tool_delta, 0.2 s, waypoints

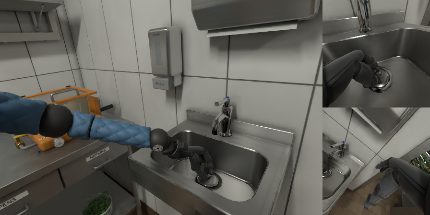R 279 63 274, 0 100 0, 66 0 75, 96, tips 17 -13 122, 29 106 124, 6 107 125, -18 107 121. L 124 442 484, 40 86 -32, -67 4 -74, 9, tips 16 -33 123, 25 -62 124, 6 -55 120, -14 -43 56. Camera 1316, -3 35 94, 100 8 0

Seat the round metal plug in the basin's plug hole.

R500503501500500500500 L497502503498498498501t501501500i500499500m500498501r500501500
